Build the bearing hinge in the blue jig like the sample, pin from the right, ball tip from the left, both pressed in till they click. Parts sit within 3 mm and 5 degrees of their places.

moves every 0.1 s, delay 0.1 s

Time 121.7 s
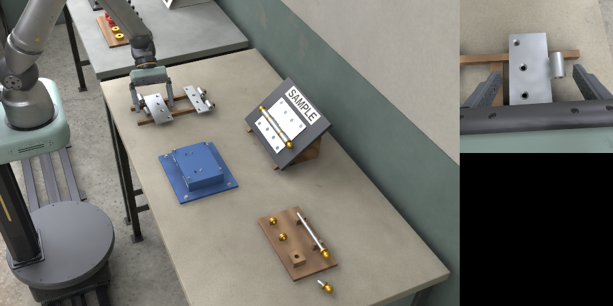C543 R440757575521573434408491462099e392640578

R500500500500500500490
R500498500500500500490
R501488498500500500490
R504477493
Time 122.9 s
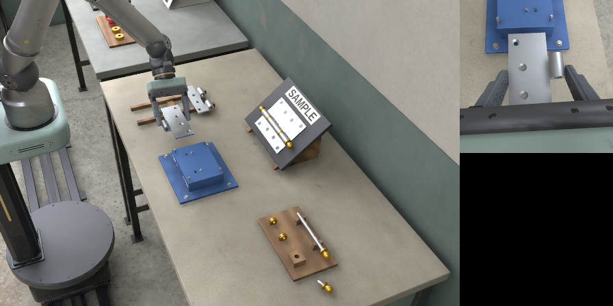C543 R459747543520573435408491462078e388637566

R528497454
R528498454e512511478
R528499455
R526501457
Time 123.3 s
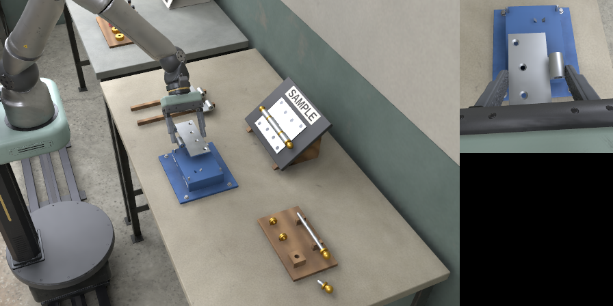C543 R472746522520573435408491462078e392641557

R520505468
R513508479
R507505491
hold
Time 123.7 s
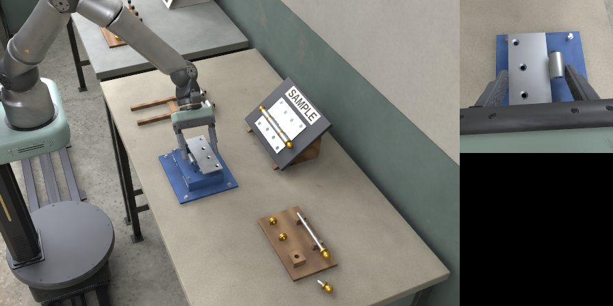C543 R479748510521573435408492462078e398647551

hold
R504498499500500501500
R507495497499501502500
hold
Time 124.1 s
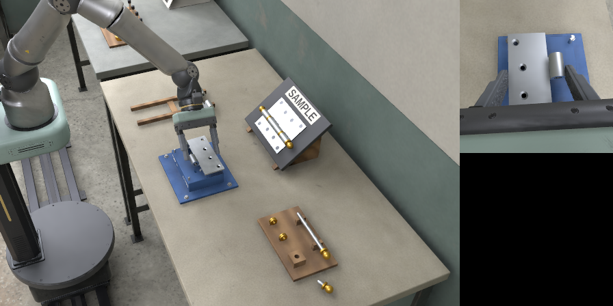C543 R481747509520573435408491462078e398647550

hold
hold
hold
R500500500
R500502500
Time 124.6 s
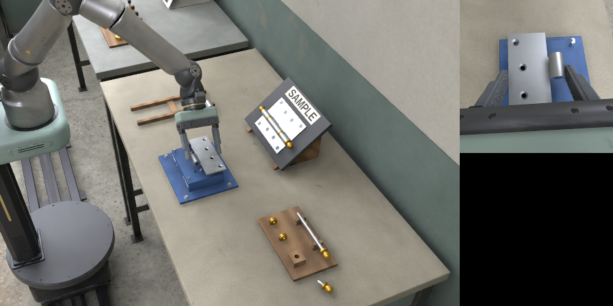C543 R481747509519573434408490462078e399648550

R500504500
R500505501
R500505501
R500504501
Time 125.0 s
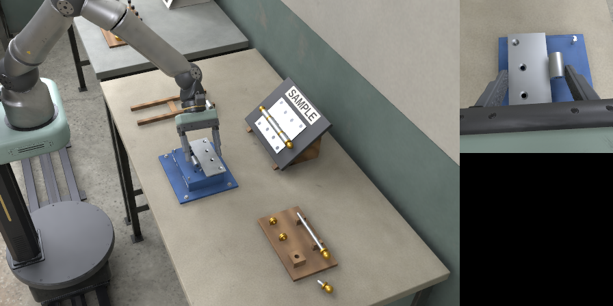C543 R481749509519573434408490462078e400649550

R500503501
hold
R500500500
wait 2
R500500500500500500514
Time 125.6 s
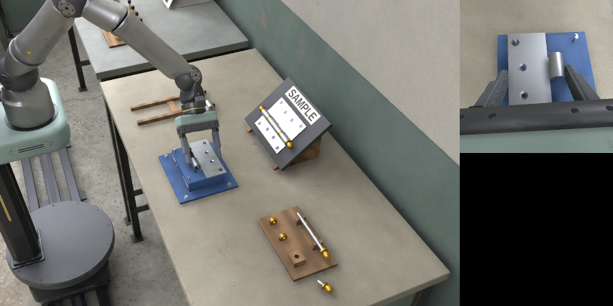C543 R481751509519573434408490462078e401649550

hold
hold
hold
R500494500
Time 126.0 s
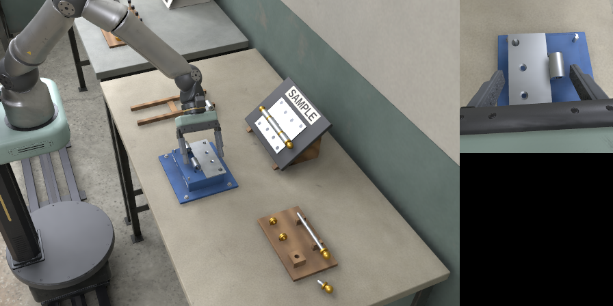C543 R481750509519573434408490462092e401649550

R500482501
R498477513500500499500
R496484533501500497500
R496493547501500496500
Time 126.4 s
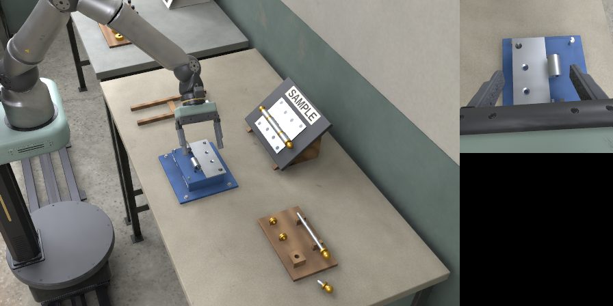C543 R481743513520572434408491462092e398646552

R495498552501500495500
R494501552501500495500
R494501553500500495500e499497517
R495502553500500495480
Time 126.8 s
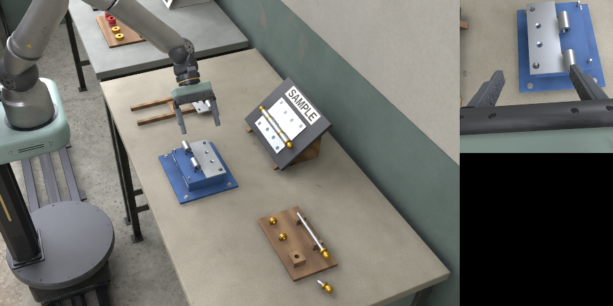C543 R479743536526572435408499462092e395642561

R495502553501500495500
R495501553501500495500
R495501552501500495500
R495502553501500495500
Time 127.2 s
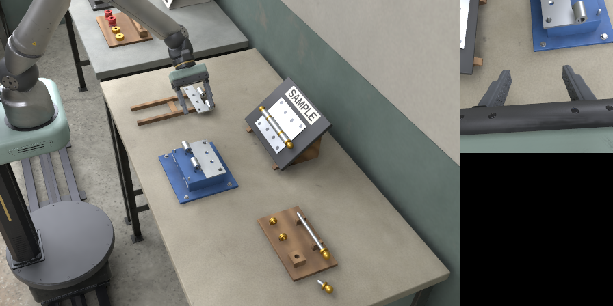C543 R476743559532570436408507462072e395642569

R495501553501500495500
R495502552501500495500
R495503551501500495500e508507519
R496509541501500497500
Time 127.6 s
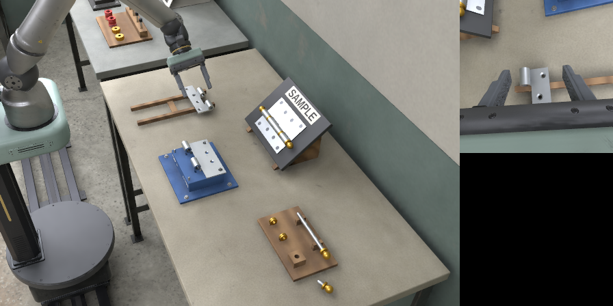C543 R474744583537568437409515462072e397643579

R498517522500500498500
R499517509
hold
R500502500
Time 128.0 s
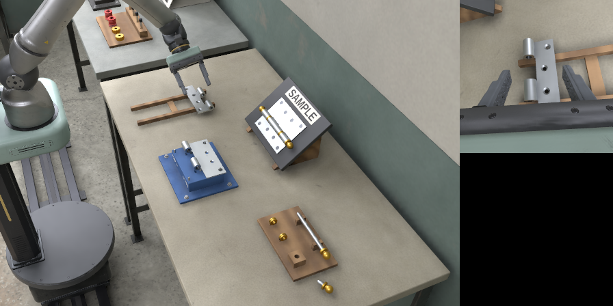C543 R473750592539567437409517462072e402648584

hold
hold
R500506500
R500513500
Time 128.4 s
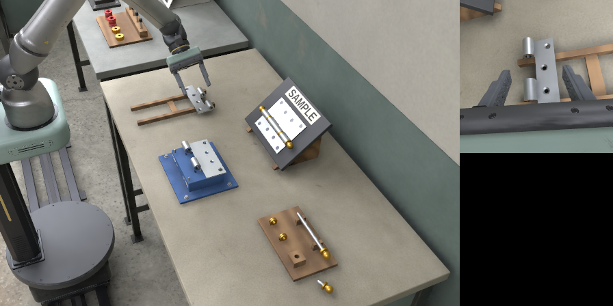C543 R473750592539567437409517462072e402648584

R500515500
R500513500
R500509500
R500504500
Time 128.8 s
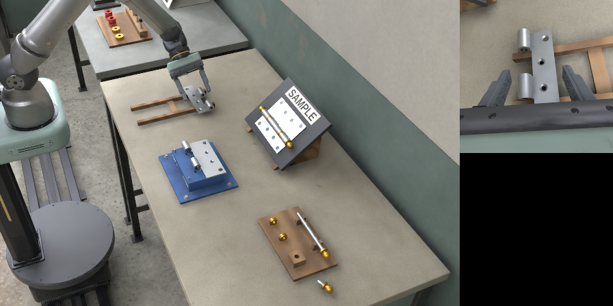C543 R473756592539567437409517462072e405651586

hold
R500500500500500500460
R500500500500500500460
R500500500500500500460
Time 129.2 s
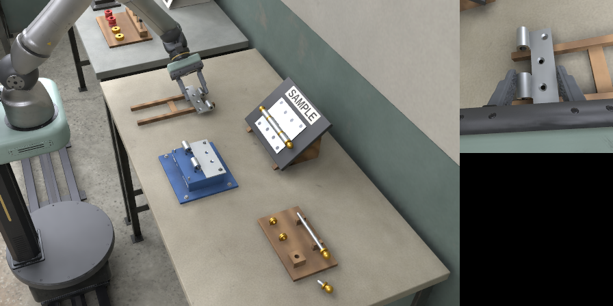C543 R473757592539567437409517462055e406651586

R500500500500500500490
R500498500500500500490
R500488498500500500490
R500477492
R499477476
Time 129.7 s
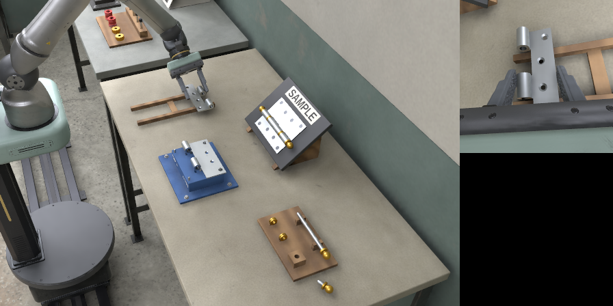C543 R473753591539567437409517462055e405650585

R498483459500500500500
R498487450
R498489449
R498490449e484489478
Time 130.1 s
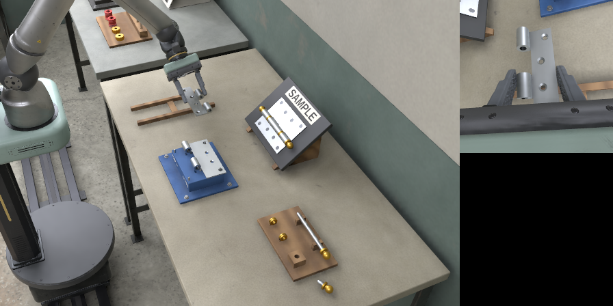C543 R472746573539567437409517462055e397643578

R497490448
R497491448
R498492449
R498493449
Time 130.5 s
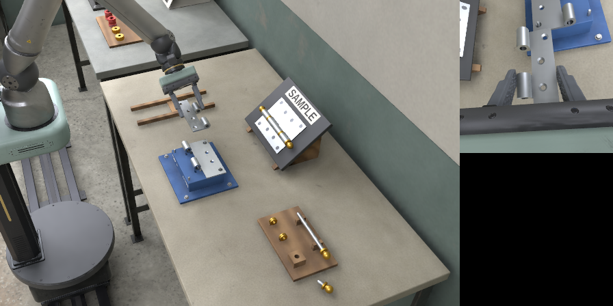C543 R471743550539567438409517462055e390638569

R497495448
R498497448
R498498448
R498499449
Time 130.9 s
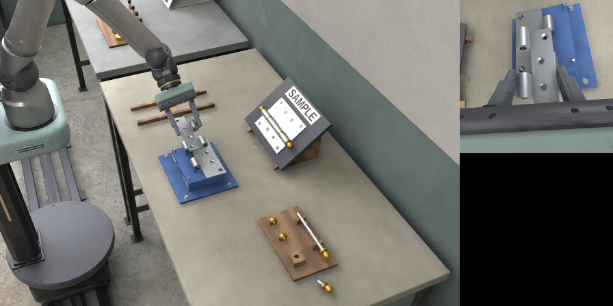C543 R471741527539567437409517462055e385636562

R498500452
R498504463e502504484
R498508476
R499506489
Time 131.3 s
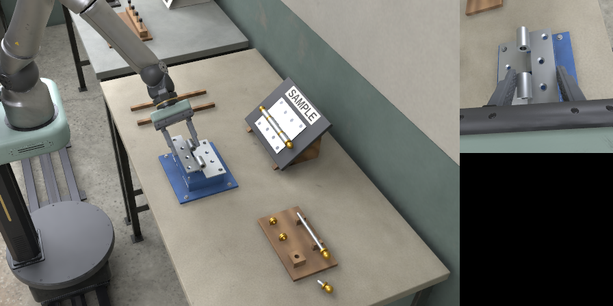C543 R470743508539567437409517462055e385637556

hold
hold
hold
hold
R500501500
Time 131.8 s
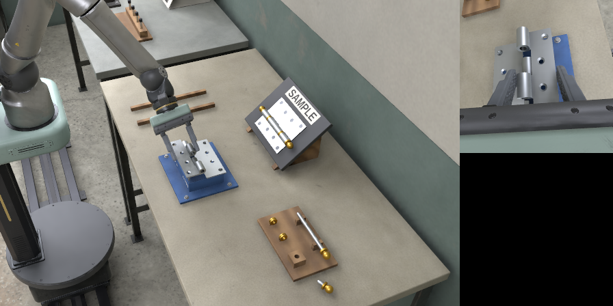C543 R470744507539567437409517462055e386638554

R500504500
R500506499499500499500
R500506499
R500506500
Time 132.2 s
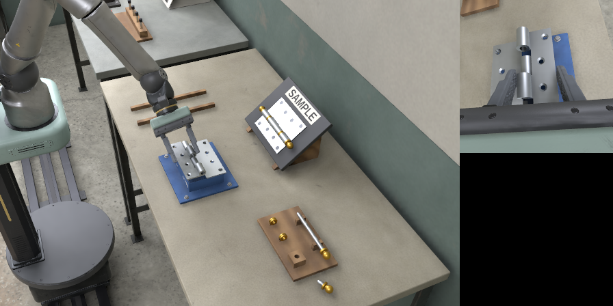C543 R470746507540567437409518462055e387639554

R500506500
R500506500
R500505500
R500503500
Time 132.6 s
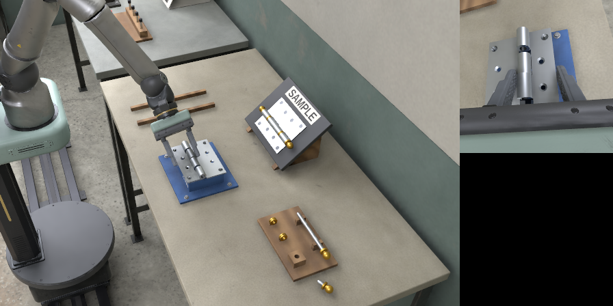C543 R470749506540567437409518462055e389640553

R500502500500500500515
hold
hold
hold
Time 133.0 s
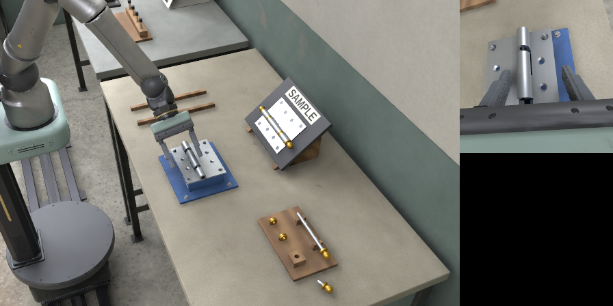C543 R470750506540567437409518462070e390641553

R500499500
R500491500
R500482500
R500478500
R500480500
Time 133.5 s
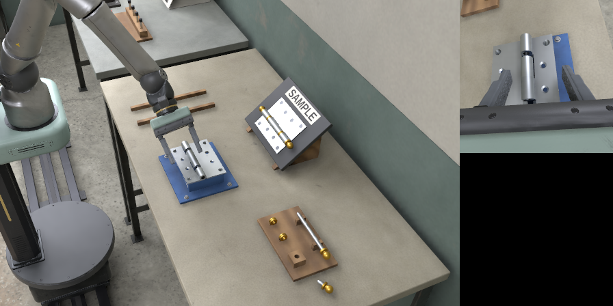C543 R470744506540567437409518462070e387639554

R500488500
hold
R500500500
hold
hold
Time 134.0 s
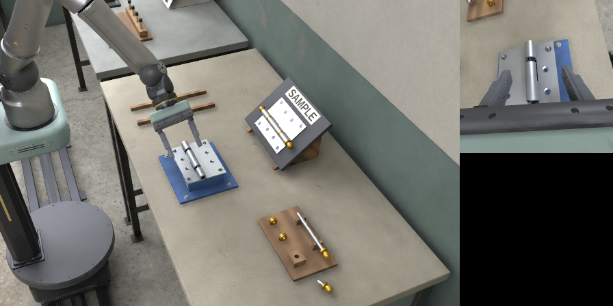C543 R470740506540567437409518462070e384637555

B500495500
B500485500
B500474500
B501465499
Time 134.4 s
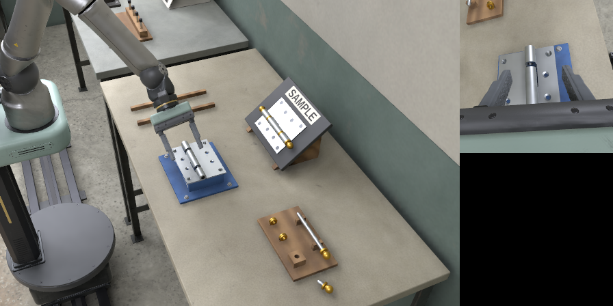C543 R471740503540567437409518462070e385637553

B501456499
B500449499
B500443499
B501438499
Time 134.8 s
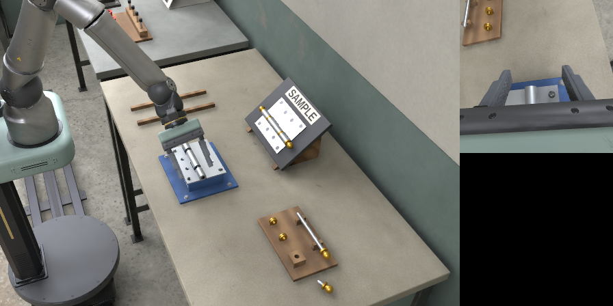C543 R479740484539567437409518462070e392637535

B501435499
B501433499
B501434499
B501437499
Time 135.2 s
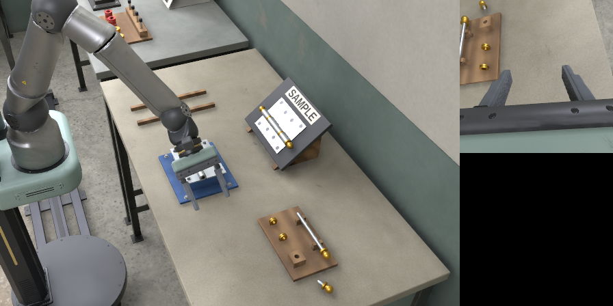C543 R490740456539567437409518462070e403637509

B501441499
B501445499
B501451499
B501460499
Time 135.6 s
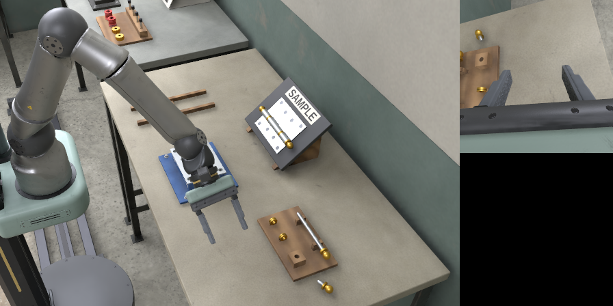C543 R500740432539567437409518463070e414637484

B501469499
B500479500
B500489500
hold
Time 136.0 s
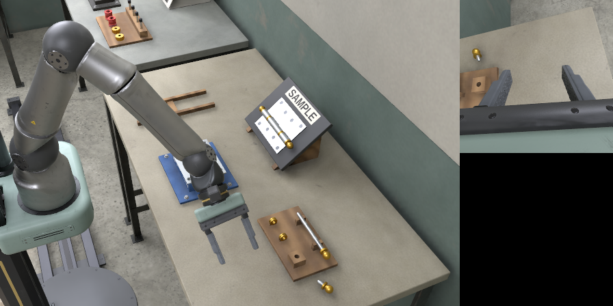C543 R505740420539567437409518463070e419637470

hold
hold
hold
hold
R506501510500500501466
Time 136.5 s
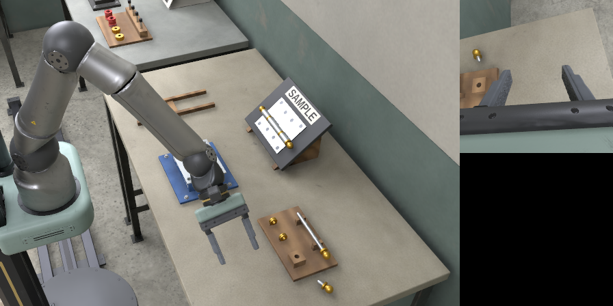C543 R505740420539567436409518463070e419637470

R512503521500500503500
R519504531500499505500
R522505537501499506500
R525505541501499506500
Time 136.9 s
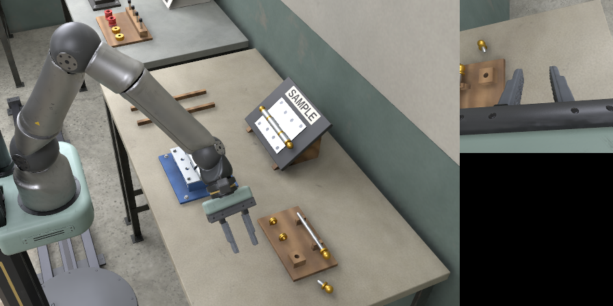C543 R510741428536568437408514462036e423638471

R525505542501500506500
R525505541500500506500
R524506541500499506500
R520513534501499505500
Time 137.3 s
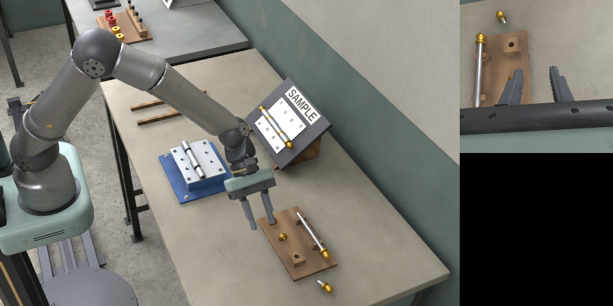C543 R521743446530572438408506462036e433644475

R516519526501499504500
R509523514
R503522505
R500513499500500500500
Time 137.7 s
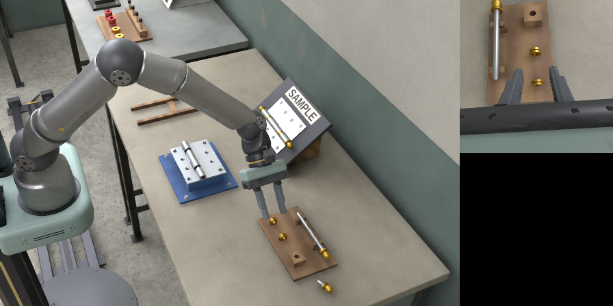C543 R528751458526574438408500461036e443652478

hold
hold
hold
hold
R499503500
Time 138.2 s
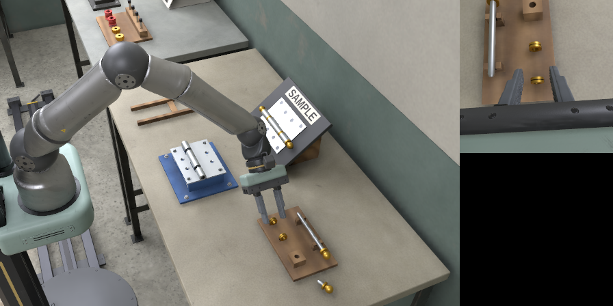C543 R528754458526574438408500461036e444653479

R499505501
R500505501
hold
hold
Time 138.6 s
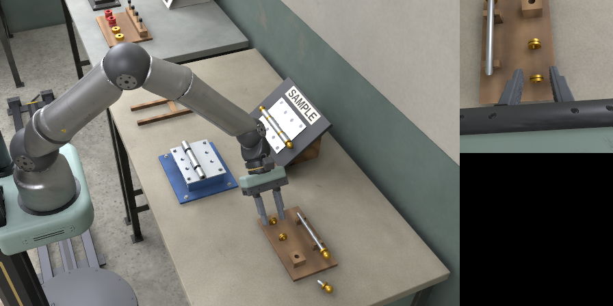C543 R527756458526574438408500461036e445654479

R500500500500500500464
hold
hold
hold
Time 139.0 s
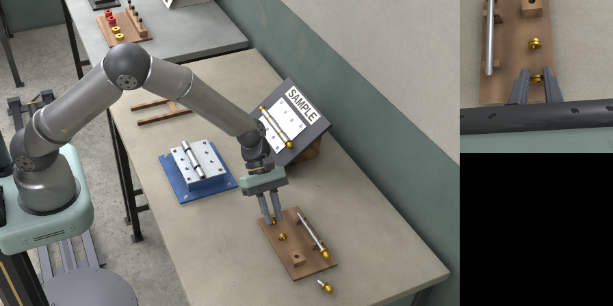C543 R527756458526574438408500461019e445654479

R500498500
R500488500e495495496
R498476502
R489471510499501499500
R478474522497500499500
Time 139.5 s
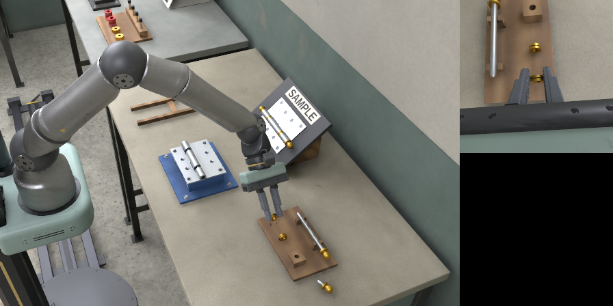C543 R527751458526574438408500461019e442651478

R470483531496500499500
R465493535496501499500
R464497537495501498500
R463497537495500498500
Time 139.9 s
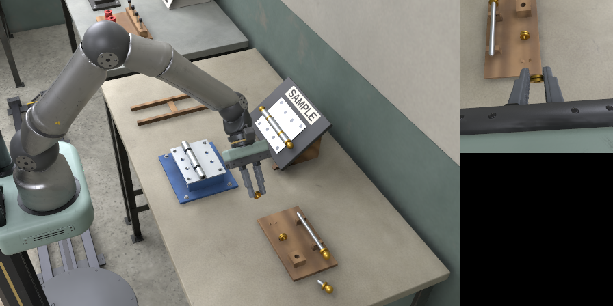C543 R515743471528571435408500461019e434643485

R463497537496500499500
R464497536496500499500e489494515
R464497536495501498500e491496515
R464497536495501498500
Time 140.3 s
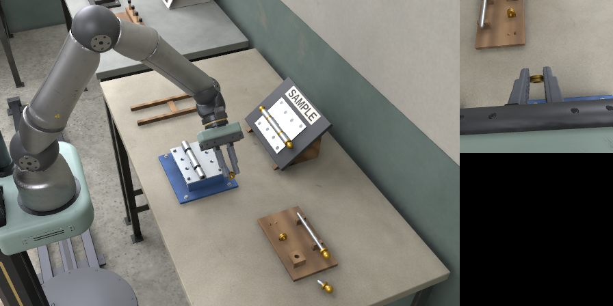C543 R499742487530565430408500461018e427639493

R464497537496500499500
R464497537496500499500
R464497536495501498500
R467499534496501499500
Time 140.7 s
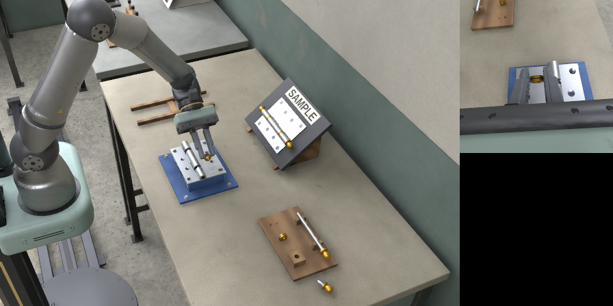C543 R482740504532559426408500461018e423638502

R475504526497500499500
R484508516
R493507507499500500500
hold
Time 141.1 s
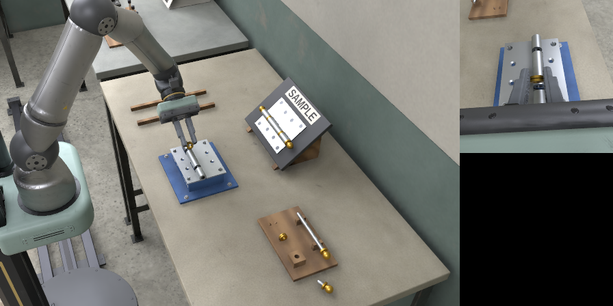C543 R471741515533555423408501461018e424640509

R500500500
hold
hold
hold
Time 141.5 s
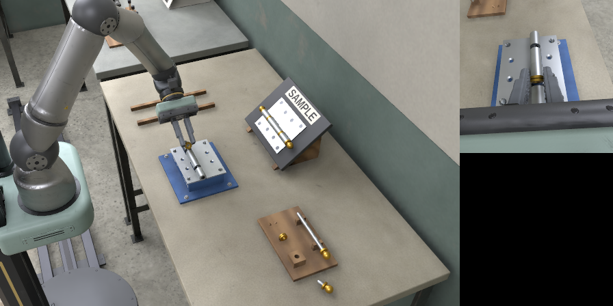C543 R471742516533554423408500461018e424640510

R501502500500500500506
R501504500501500501500
R500503501
R499501502501500500500
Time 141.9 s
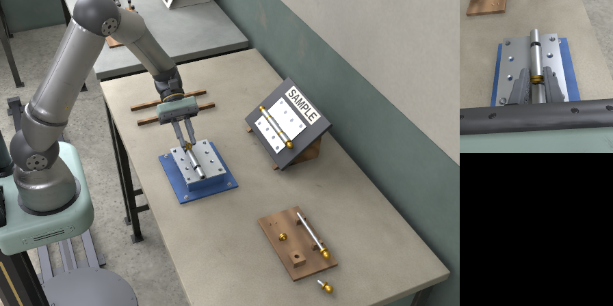C543 R471743516532555423408500461019e425641510

R499502501504500501500
R500503499507500503500
R501504498511500505500e494492483
R502505498513500505500
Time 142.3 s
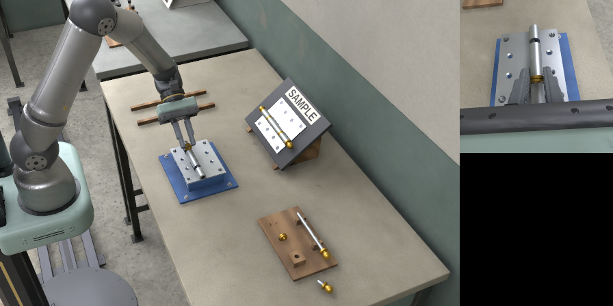C543 R471744516530562428408500461019e423640508

R501507498512500505500
R500508499509500504500
R500507499505500502500
R500505499
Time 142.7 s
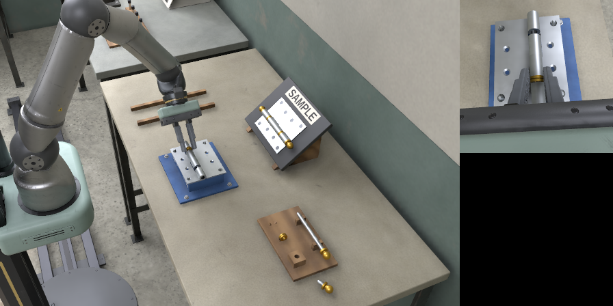C543 R471747515526574438408500461019e421637501

R500503500
R500502500
hold
hold
R500501500500500500517
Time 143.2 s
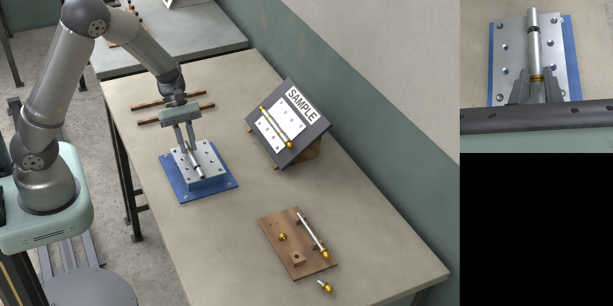C543 R471748515526575439408500461019e421637501

hold
hold
hold
R501493499
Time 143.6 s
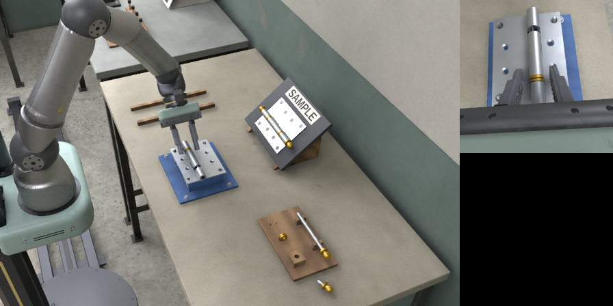C543 R471748515526575439408500461036e421637501

R503482497
R510479488
R523488474
R533497464
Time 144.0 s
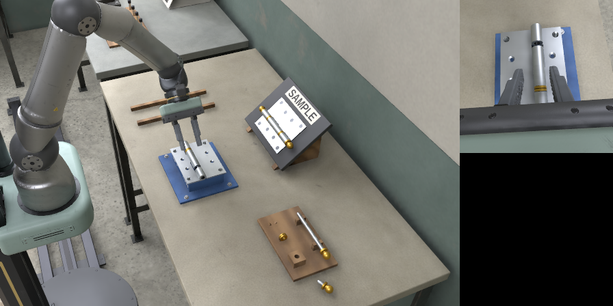C543 R474742511526575439408500461036e417634499

R536501460
R536502460499500500500
R536502460e515507484
R535502460
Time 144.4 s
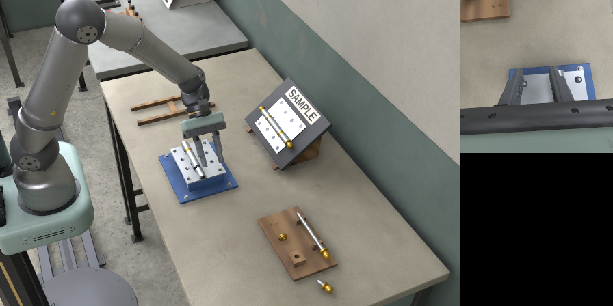C543 R490742494526574438408500461036e420635493

R535502459
R536503461
R536503460499500499500
R536502460
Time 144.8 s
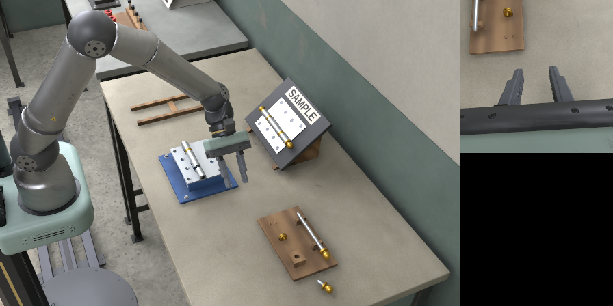C543 R506743476525574438408500461036e427639487

R536502461
R536502460
R536502460e518517481
R533506463e519518482
